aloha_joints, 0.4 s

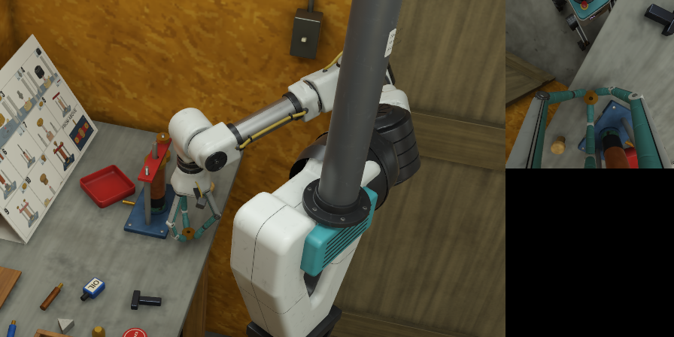R joints 64 57 -96 124 61 -76 43, 432 -219 849, 0 0 -100, 88 48 0, 23, tips 0 -14 198, 15 10 199, -18 12 199. Torso joints 467. Base. Camera -365 636 2078, 45 -60 -66, -76 -65 8
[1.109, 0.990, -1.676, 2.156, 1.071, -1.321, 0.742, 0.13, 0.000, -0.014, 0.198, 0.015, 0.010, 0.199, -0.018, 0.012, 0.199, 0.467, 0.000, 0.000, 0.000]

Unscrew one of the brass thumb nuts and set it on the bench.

[1.083, 0.983, -1.685, 2.134, 1.040, -1.295, 0.740, 0.04, -0.001, 0.004, 0.192, -0.020, -0.004, 0.183, 0.021, -0.006, 0.180, 0.467, 0.000, 0.000, 0.000]
